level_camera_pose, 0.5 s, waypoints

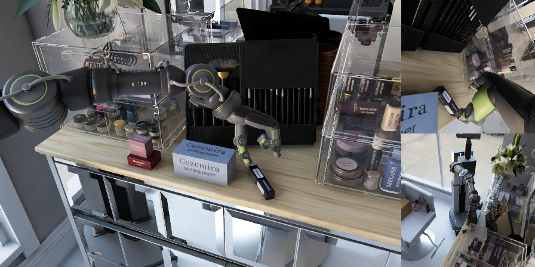R 109 445 600, 13 92 -38, 96 -3 26, 34, tips 16 16 113, 17 84 112, 6 50 71, -12 46 64, -26 44 58. Camera 522, -3 54 84, 100 6 0
R527611400513592462596497526034t500500500i500500500m500500500r500500500l500500500

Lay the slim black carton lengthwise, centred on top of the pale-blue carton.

R528620397512591460596499526025t501507500i500493501r500500501
